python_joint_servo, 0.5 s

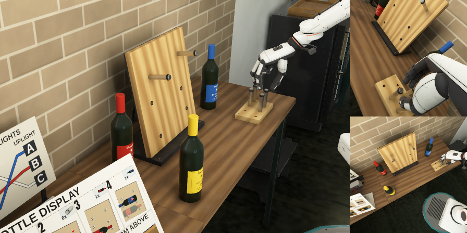R joints 70 14 114 -109 -56 90, 379 -435 146, 10 -2 -99, 99 -7 10, 34, tips 21 39 177, 34 94 178, 9 94 178, -14 57 94, -30 56 85. Torso joints 489. Base. Camera 930 1244 897, -8 -88 -47, -100 8 2
arm.servo_j([1.224, 0.241, 1.988, -1.895, -0.976, 1.575])
arm.gripper.move(0.034)
arm.move_thumb(0.021, 0.039, 0.177)
arm.move_index(0.034, 0.094, 0.178)
arm.move_middle(0.009, 0.094, 0.178)
arm.move_ring(-0.014, 0.057, 0.094)
arm.move_little(-0.030, 0.056, 0.085)
torso.move(0.489)
base.move(0.000, 0.000, 0.000)

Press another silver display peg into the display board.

arm.servo_j([1.189, 0.333, 2.009, -1.834, -0.882, 1.447])
arm.gripper.move(0.019)
arm.move_thumb(0.021, 0.048, 0.177)
arm.move_index(0.034, 0.087, 0.178)
arm.move_middle(0.009, 0.086, 0.178)
